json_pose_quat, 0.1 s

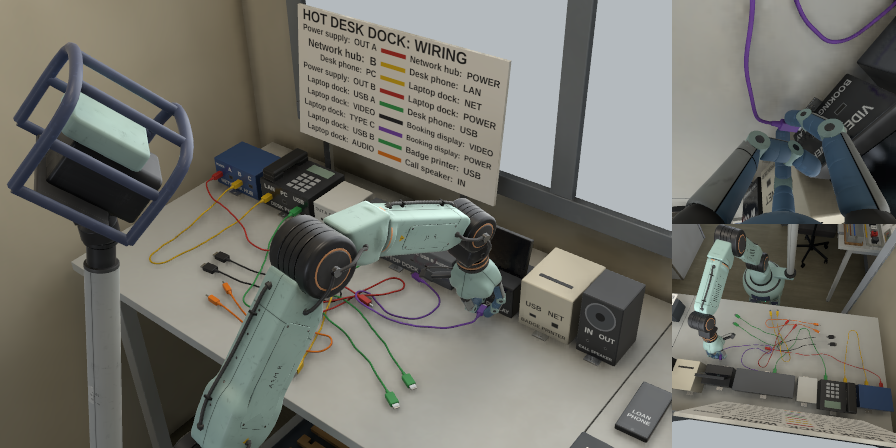R 600 -80 43, 24 3 -97, 97 4 24, 20, tips 0 29 102, 12 3 147, -13 6 148. Base. Camera -501 -759 1179, 59 56 -58, 65 -76 -7
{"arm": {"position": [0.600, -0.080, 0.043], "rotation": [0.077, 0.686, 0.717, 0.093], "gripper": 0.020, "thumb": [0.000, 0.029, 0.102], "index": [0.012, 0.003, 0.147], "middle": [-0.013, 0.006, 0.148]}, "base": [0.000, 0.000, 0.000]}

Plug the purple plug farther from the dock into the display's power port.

{"arm": {"position": [0.614, -0.080, 0.042], "rotation": [0.079, 0.686, 0.717, 0.095], "gripper": 0.005, "thumb": [0.000, 0.028, 0.102], "index": [-0.003, 0.002, 0.140], "middle": [0.003, 0.004, 0.140]}}
